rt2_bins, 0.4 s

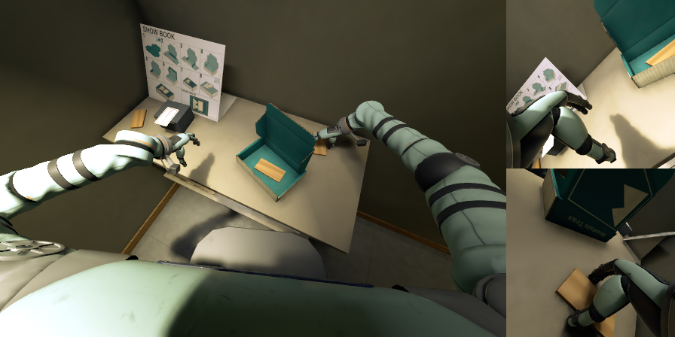R 560 -230 12, 0 0 -100, 7 100 0, 67, tips 13 0 105, 17 78 105, 3 79 105. L 404 252 126, 8 -2 -100, -96 26 -9, 73, tips 13 4 104, 18 -82 105, 3 -82 106. Base. Head 6 56. Camera 110 7 602, 47 5 -88, 10 -100 -1

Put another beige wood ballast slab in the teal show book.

0 127 128 128 128 128 128 77 128 131 128 129 123 128 128 124 128 128 128 128 128 128 128 24 128 128 128 128 128 128 128 128 128 128 128 128 128 128
